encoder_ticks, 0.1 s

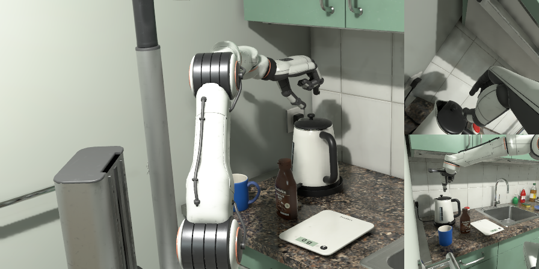R joints -85 24 79 -87 54 74, 290 758 308, 41 32 -85, 68 51 52, 24, tips 22 35 177, 22 98 178, 9 62 105, -14 57 94, -30 56 85. Torso joints 529. Camera 225 -1113 793, -14 94 -30, 99 12 -8
1076,2323,2942,1061,2665,2885,24,22,35,177,22,98,178,9,62,105,-14,57,94,-30,56,85,529

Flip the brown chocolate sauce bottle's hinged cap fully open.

1055,2234,3069,1036,2679,2923,15,22,45,175,23,88,176,9,62,102,-14,57,91,-30,56,83,529
